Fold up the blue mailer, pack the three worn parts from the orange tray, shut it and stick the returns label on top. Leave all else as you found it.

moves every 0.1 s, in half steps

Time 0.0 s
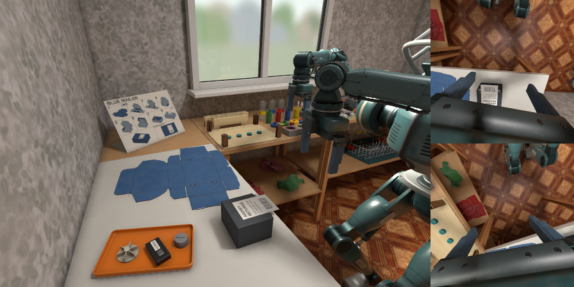C523 R586571477499600499519499402110e642518529 L567573380499600500519500402110e627531337

hold
hold
L499502504503498500500
L499504513507494501500
L499506523511490502500
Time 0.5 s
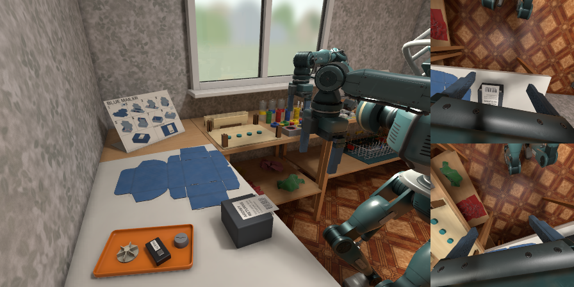C523 R586571478500600499519499402110e642518529 L567573381499600503522504403110e627532336

L499508531516486500500
L498508538520482499500e500504497
L499508547525478498500e497504497
L499506555530474497500e500506494
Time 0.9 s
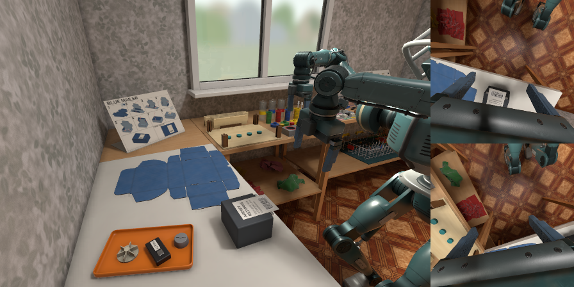C523 R586571478499600499519499402110e642518529 L567575390498598519535518408110e627533336

L501504562535470494500e498512490
L500500569539464489500e498514490
L502494576543460485500e498514490
L502488579547454480500e498516487
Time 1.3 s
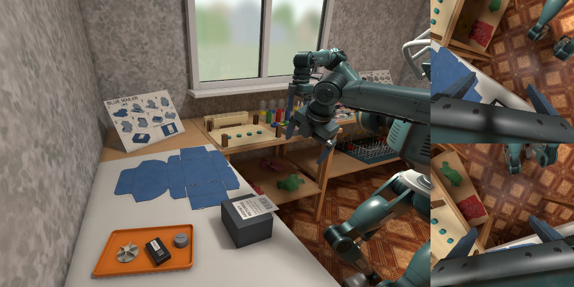C523 R586571478500600499519499402110e642518529 L567575405498589546560538430110e626535334

L502478579549450474500e500516484
L499470579553448467500e498520487
L496462577556446458500e498522487
L493454571558444450500e499520486
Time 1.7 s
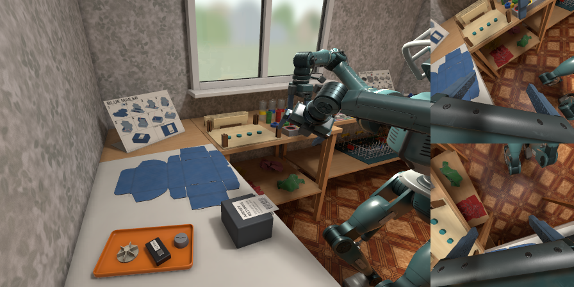C523 R586571478500600499519499402110e642518529 L567568421495566575590536474110e626539332

L490446563562442442500e499522483
L482440551564440434500e500524482
L474440538565442424500e499526483
L466440526567444415500e500524484
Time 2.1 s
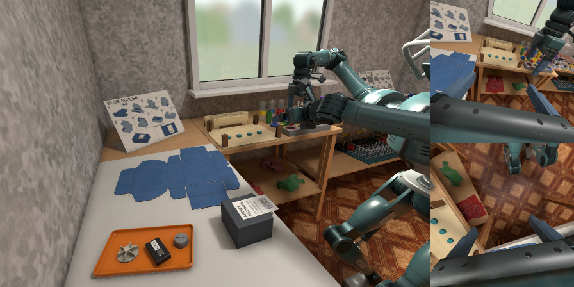C523 R586571477499600499519499402110e642518529 L563555431483532593597487522110e625544329

L460444512570444409500
L452454497571446405500
L446466482573450402500
L441482470574450398500
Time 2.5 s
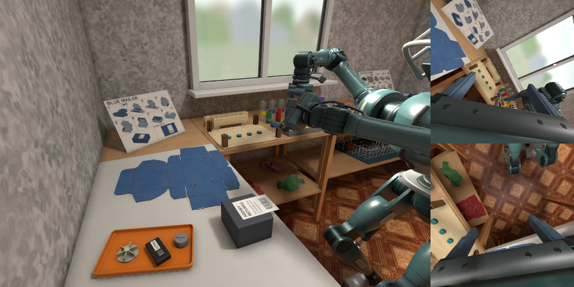C523 R586571478500600499519499402110e642518529 L552547430459502591550417525110e626549325

L441498458576452396500
L443516450576454396500
L445538441576454396500e503530484
L454556438576452399500e503524487
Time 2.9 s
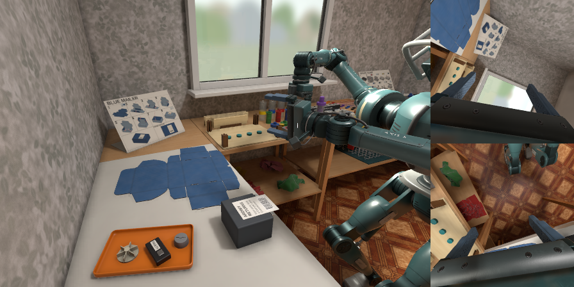C523 R586571477499600499519499402110e642518529 L541552419430500572476406477110e626554322

L466570435575450400500e505526486
L480578435572448406500e505518488
L496572432566446414500e509508484
L509558433560442423500e510496485
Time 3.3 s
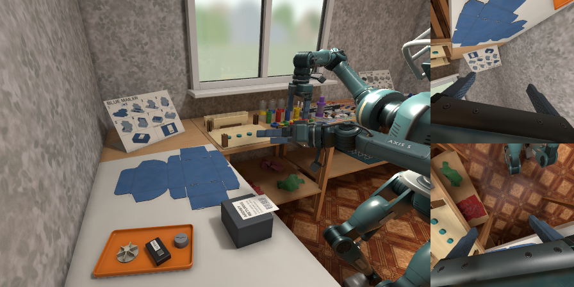C523 R586571478500600499519499402110e642518529 L537565407415519550448452429110e628558319

L513546428555438429500e508480494
L508546427545434433500e503476503
L507540429539432438500e495470514
L513538434535432443500e493474517
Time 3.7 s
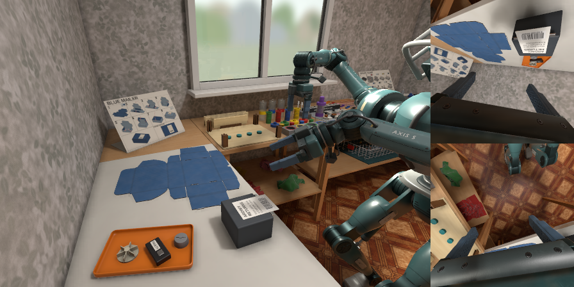C523 R586571477499600499519499402110e642518529 L539575392415549521478503403110e628554319

L525536442531436447500e494472519
L537530450525440450500e494474519
L544524456517446454500
L548522467510460455500
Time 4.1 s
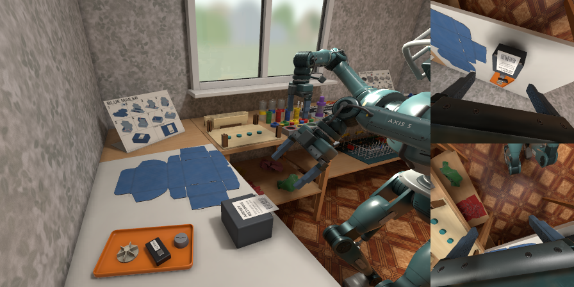C523 R586571478499600499519499402110e642518529 L546581381434575499526522406110e627549322

L545524476503478457500
L542522486499498459500
L535518494498512463500
L527514497500516470500
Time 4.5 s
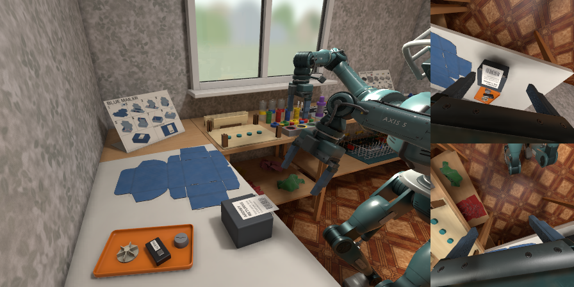C523 R586571478500600499519499402110e642518529 L556586378461592497535512407110e626549324

L523510499501516477500
L518508500502514483500
L513506501501512487500
L507504501499508492500
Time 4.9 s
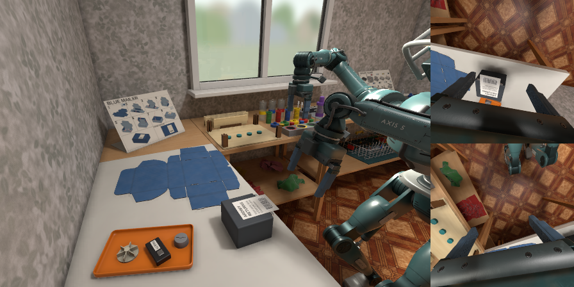C523 R586571478500600499519499402110e642518529 L559587378472596501527509404110e626550325

L504502501501504496500
hold
hold
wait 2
R499500499497504500500
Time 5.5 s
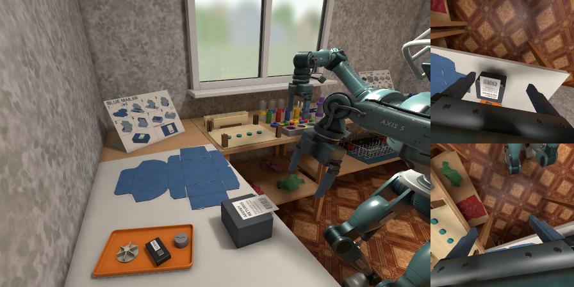C523 R586571478500600499519499402110e642518529 L559588378473596501526509404110e626550325

R497500497492508503500
R494500495486514504500e512506511
R492500491480520504500e516506512
R489496488475524504500e519510517
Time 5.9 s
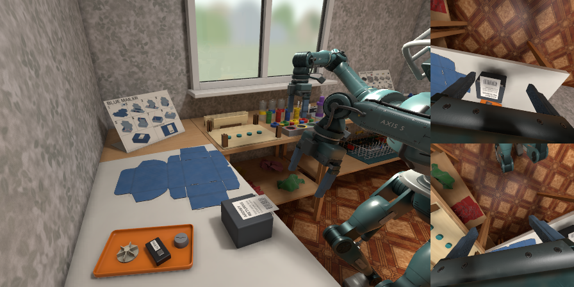C523 R585571476497599490509490401110e644519531 L559588378473596501527509404110e626551325

R488494487468530506500e523516523
R484492485462536507500e527520527
R479486481456542504500e527524529
R473480479449546503500e527530529
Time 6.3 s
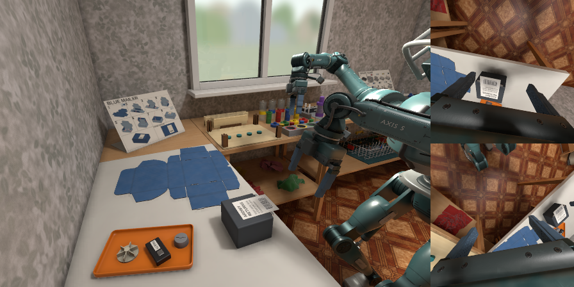C523 R582569473487593466485464408110e650523536 L559588378473596501527509404110e626550325

R468472479443548501500e529534531
R463464481438552498500e527542532
R458454484430556494500e526548534
R455446487423556491500e525554532
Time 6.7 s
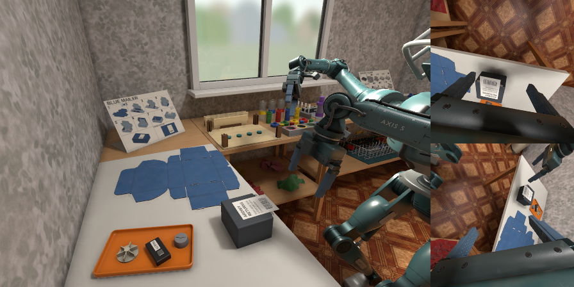C523 R574561469470571436455430444110e655531542 L559588378473596501527509404110e626550325

R451438494416554487500e520560531
R446430503410554481500e515564529
R443424516405550478500e510564525
R439418526401546476500e501566520
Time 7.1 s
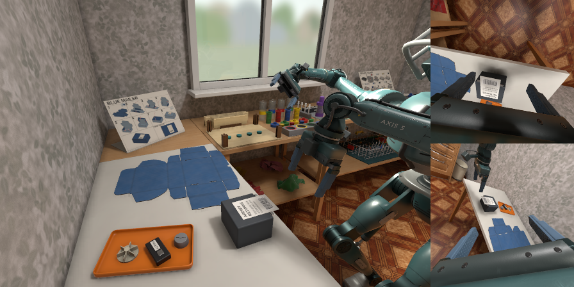C523 R563547470447528420436424516110e658544548 L559588378473596501527509404110e626550325

R437418538398542474500e490568515
R438422549393538470500e487568512
R438436558392534466500e476564506
R436454561391530463500
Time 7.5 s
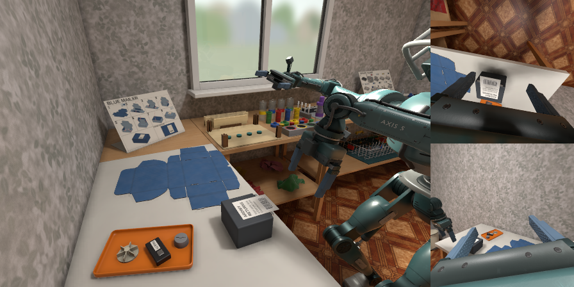C523 R551531480426484434438477575110e655558551 L559588378473596501527509404110e626551325

R434474556391526460500
R435496549394522457500e450554490
R438516536397518454500e447542485 Le500500500
R443534519404514452500e442532481
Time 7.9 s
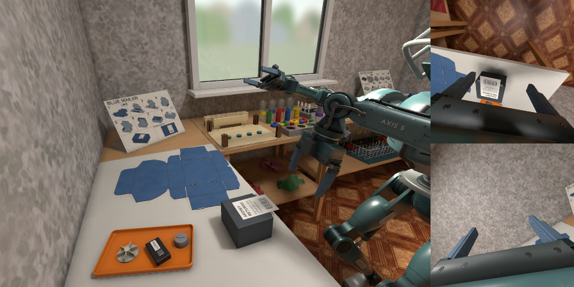C523 R539529489412470463453546576110e646569549 L559587378473596501527509404110e626550325

R448548499408514450500e436524476
R455564482415514449500e434514471
R467570468423514448500e434506466
R475578459426514442500e435498464
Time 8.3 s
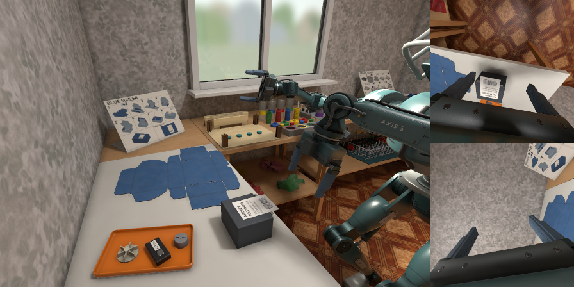C523 R528542486401492489490596525110e633572543 L559588378473596501527509404110e626551325

R476594455425518434500e434490460
R476606460422524428500e435484456
R479610466425528428500e444478458
R488602471431530431500e452480460
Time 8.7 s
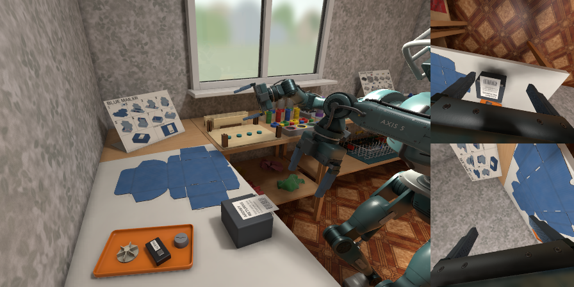C523 R524563478407537497536588469110e620569534 L559588378473596501527509404110e626550325

R498590469438532434500e457482462
R508578467442534438500e464480463 Le499500501
R515566468451534443500e470478465
R522552469458534447500e474480469
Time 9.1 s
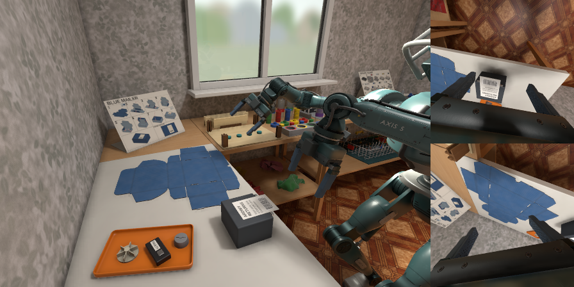C523 R525580471431573495554545429110e612565526 L559588378473596501527509404110e626551325

R525538469464532450500e475478468
R528528469470530455500e477476469
R528520471476528460500e480478471
R528512474479526466500e486484480
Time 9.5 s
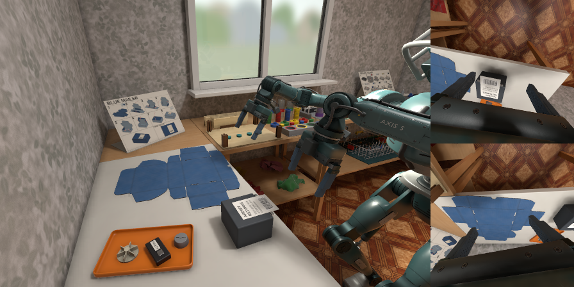C523 R531586465456589490544511411110e607560520 L559587378473596501526509404110e626550325

R524512479484522470500e489488482
R520506480487518472500e489486479 L500500500
R517502483490516478500e490488484
R513498488493512483500e495492490
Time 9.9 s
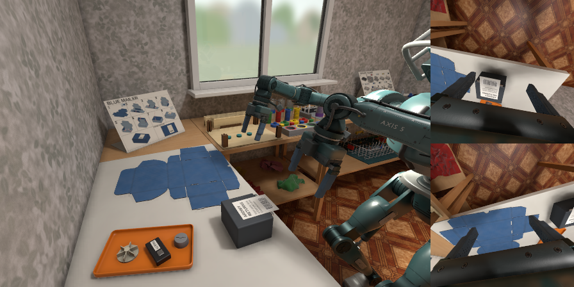C523 R536588461473595486531495405110e605558516 L559588378473596501527509404110e626551325

R509498492495508490500e497494495
R507502495498504493500e500498497
hold
R500498500
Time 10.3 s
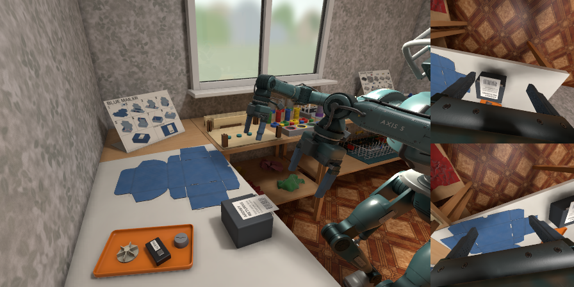C523 R537588460477596485526491404110e604557515 L559588378473596501527509404110e626550325

hold
hold
hold
B504497500
B512492499
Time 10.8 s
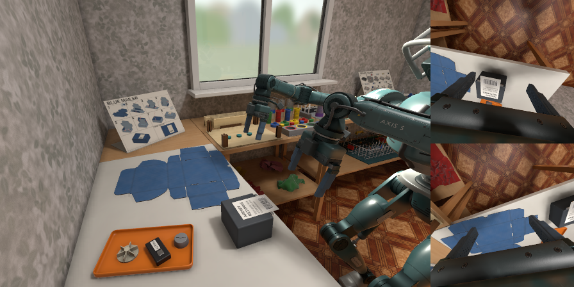C523 R536587460477596485527492404110e603557515 L559587378473596502527509404110e625550325

B522486498
B531481497
B539476496
B546471495
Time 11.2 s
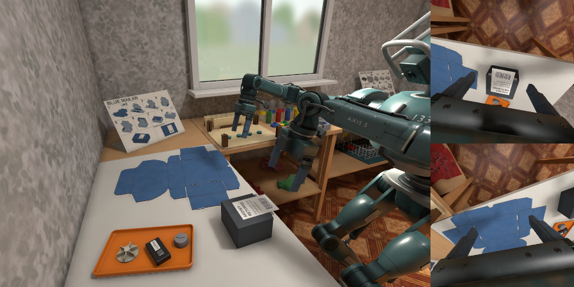C523 R524588466477596485526492404110e591557521 L546587384473596502526509404110e611550330

B551468495
B555465495
B557463495
B558463494
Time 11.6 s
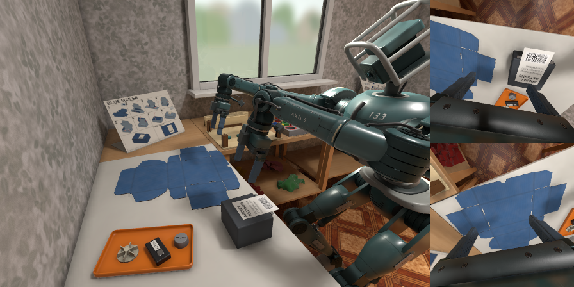C523 R496588481477596486524492403110e568557533 L517588398473596502524509403110e585550341

B559463494
B557464495
B554465495
B550468495
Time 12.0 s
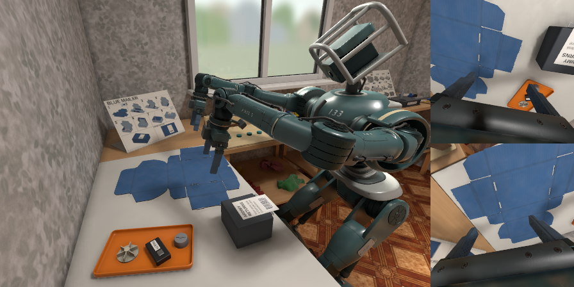C523 R471588494477596486523491403110e543557545 L490588411473596503523509403110e557550354

B544472496
B537477497
B529482497
B520487498
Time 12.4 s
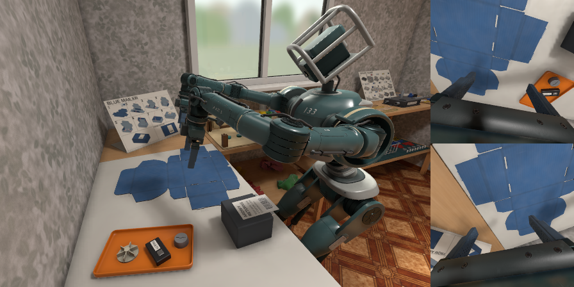C523 R455588503477596486522491403110e527557554 L474588419473596503522509403110e539550362

B511493499
hold
hold
hold
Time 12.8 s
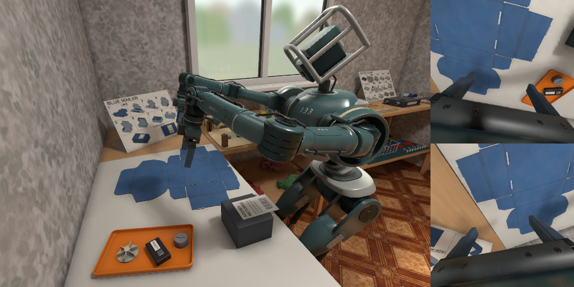C523 R454588503477596486522491403110e524557555 L472588420473596503522509403110e535550364

hold
hold
R490530496501500499460 L493528496501500499460
R481560494500500497460 L485556492500500497460
R477578490501498496460 L478574489501498496460
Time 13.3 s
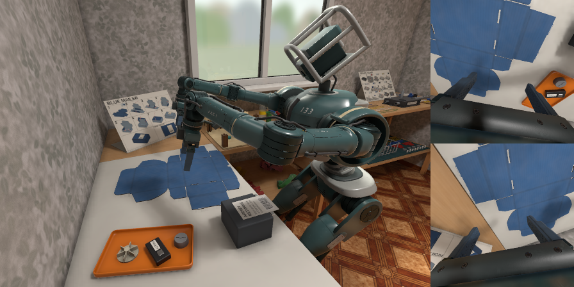C523 R452594503478597487522491403098e523559554 L471593419474596503522509403100e535553363

R477576490500498497460 L480572490500498497460
R477574490501498499460 L482570490500500497460
R475576492501500499460 L481570491501500496460
R475576492500500497500 L481570491501500496467e492530509
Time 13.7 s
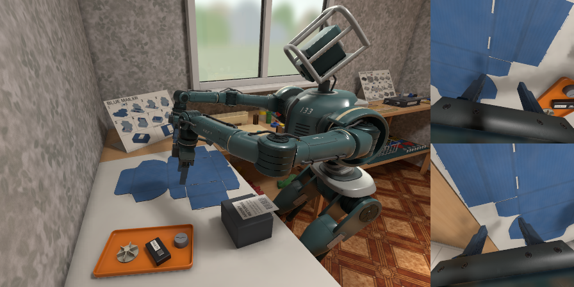C523 R447610501480597487523492403062e520566550 L466608417477597503523509403064e533561364

R478570491500498497500 L482566490e495526509
R486544495e492514485 L488542492500500500500
R496518499501500499500
hold
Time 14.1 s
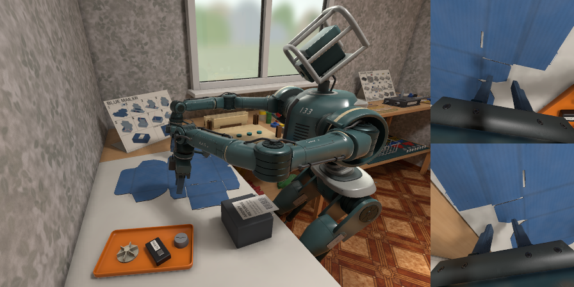C523 R444619500482597487523491403040e518569547 L464617416478597504523509403040e533564365

L501500501
hold
hold
hold
hold
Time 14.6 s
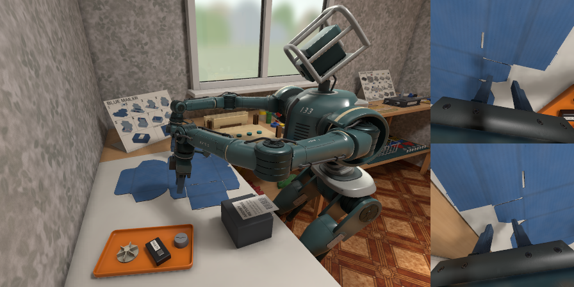C523 R444619500482598487523491403040e518569547 L464617416478597503523509403040e533564365

R499524499 L494522498
R497548497500502500500 L490544496
R497560497 L491554498
R497548500 L497546500500502500500
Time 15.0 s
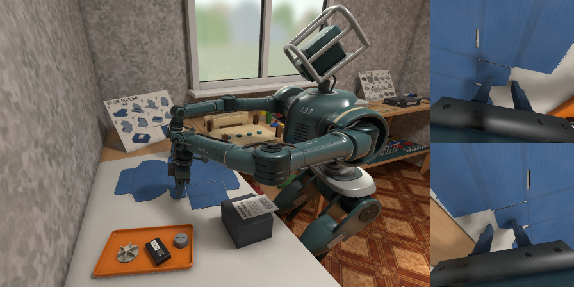C523 R444627499482598487522491403040e518572546 L462624416478597503523509403040e532568366

R500526500 L500526500
L500520500
hold
hold
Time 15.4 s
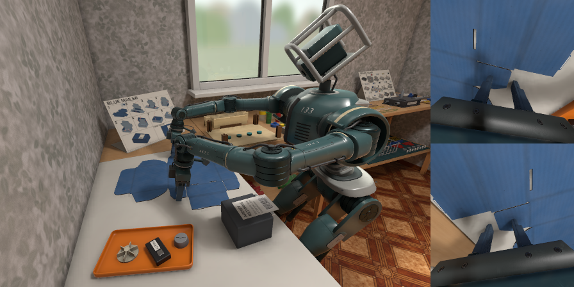C523 R444628499481597488522492403040e518573546 L462625416477597503522508403040e532569367

R504514493 L499510510
R506504484 L498502517
R509500481 L497500521
R507498480 L495498517
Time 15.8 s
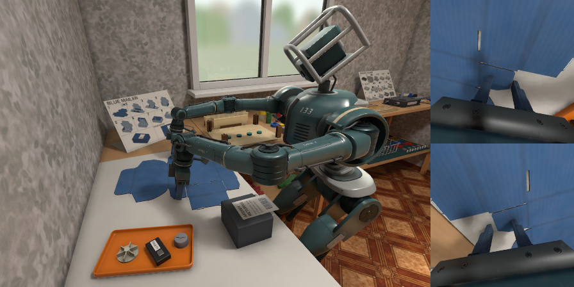C523 R445628498481598488522493403041e518573546 L462625418478597503522508403041e531569368

R502492489 L498492509503500500500
R502482491 L499482507
R502470489 L499468510
R505460483 L498460514
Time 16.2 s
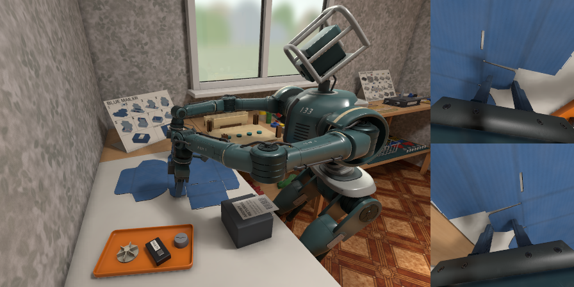C523 R445625497482598488522492403041e518572546 L462622419478598503523508403041e531567369

R507454471 L494454524
R510454461 L492454536
R512460450e490476484 L492460549
R513472442496498499500 L488470556
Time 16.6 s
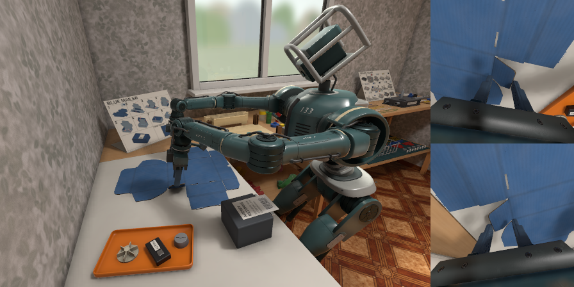C523 R446615492481597489522493403042e516567543 L460612424478598502523507403041e529563374

R513484437491498498500 L488482562507502501500e488488543
R513498437486498495500 L487496563514502502500
R513510440477498493500 L488508559523500504500
R512518444471500490500 L487518558530500505500
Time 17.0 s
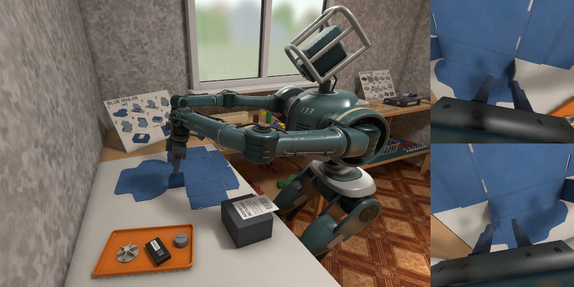C523 R449610480482596480522484404040e515566540 L458607435475596510522516404040e528561381

R510530453467500489500 L490532550534500504500
R506540460467500489500 L491542543534500504500
R504540469467500492500 L492542533533498505500
R506528476470500495500 L496528526530500508500
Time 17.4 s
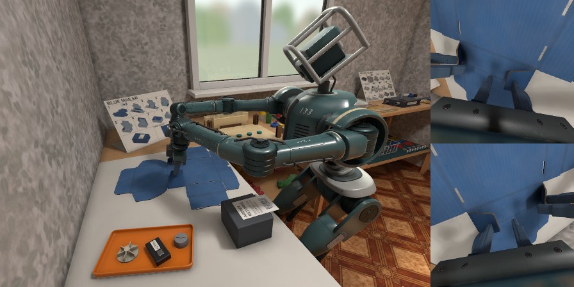C523 R451616471488590459520462410041e515574541 L456614444472591532521538410040e528570378

R503528487477500496500 L498530514524500506500
R499530492484500497500 L498530509516500503500
R501524496 L499524504509500502500
R500514500500500500500 L500514500500500500500
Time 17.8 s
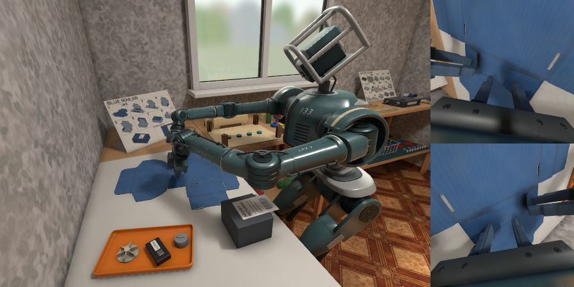C523 R451622468491585448519450415040e517579542 L455619447469585543519550415040e530577375

R497484513516500503500 L502484486484500497500
R495456527529500507500 L505456473471500493500e488444519
R494446534536500508500 L508444464464500492500e489430522
R495452539537500506500 L512450460463500491500
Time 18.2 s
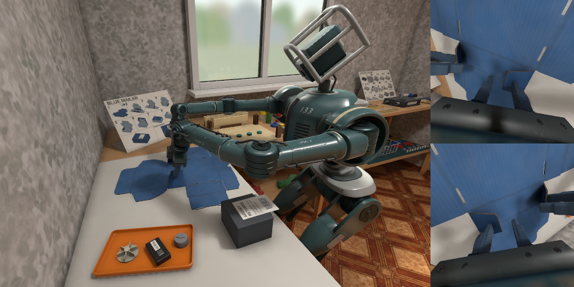C523 R450615473487592463521466408041e516572541 L456612442472592528521534408040e528568378

R510458552536498505500 L531458456465500488500
R530460566531498501500 L554458451471502485500
R557476574525498493500 L581474457481502483500
R575496575518498486500 L601494464489502482500
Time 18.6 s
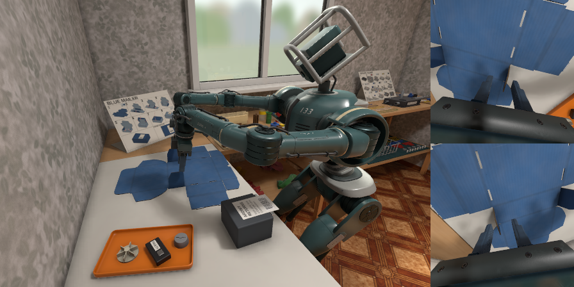C523 R456607486487598485522488403040e517565546 L467605433482598508522513403040e529560375

R589514568509498487500e543494572 L612514476496502483500e526504432
R595526562505498488500e550498576 L612524485499502486500e526508437
R597534556504500490500 L613532490501502487500e526514443
R595540552502500489500 L611538492502500489500e525516450
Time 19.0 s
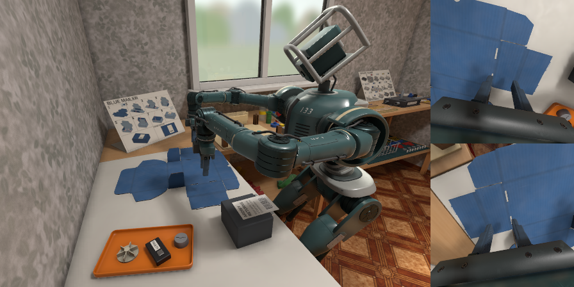C523 R475611500494599490522492403040e528565561 L490608429491599507522508403040e535561362

R595542552502500489500 L610542493502500489500
R589542550502498489500 L603542495504500490500
R566548537 L578546497
R538552520 L547550499502500494500
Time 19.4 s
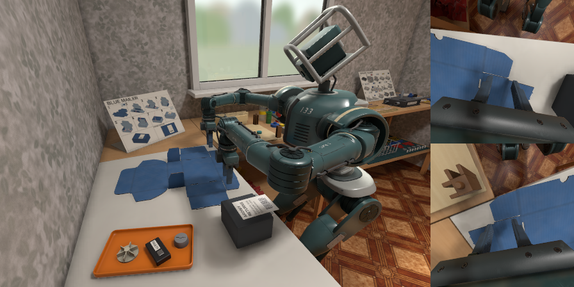C523 R492620510501600491522492403040e540569573 L510617427497600508522509403040e540566353

R516552509500500497500 L521552500
R506546502 L507546501
R500528500 L501528501
hold
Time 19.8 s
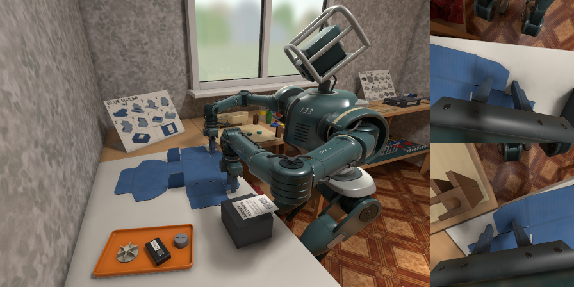C523 R495627511501600492522492403041e541571574 L513626427498600508523509403040e540570353

hold
R504506493 L498502511
R506502487 L497500521
R509500484 L497500524
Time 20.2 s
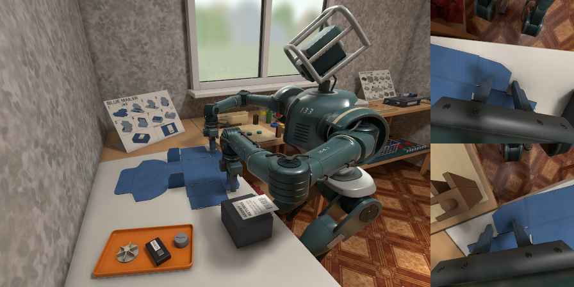C523 R495627510501600493522492403041e541571574 L512626429498600508523508403040e539570354

R506500484 L498498514
R504492490 L499492507
R501484490 L499482507
R502470489 L498470511
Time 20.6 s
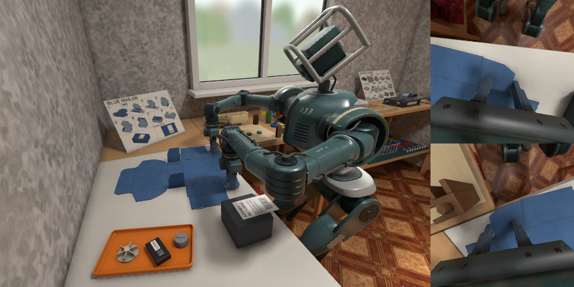C523 R496626509502600493522493403042e540571573 L512624430499600507523507403041e538570356

R503462481 L497460516
R507456471 L493454526
R509454460e478480483 L491454537
R512460450 L489462549
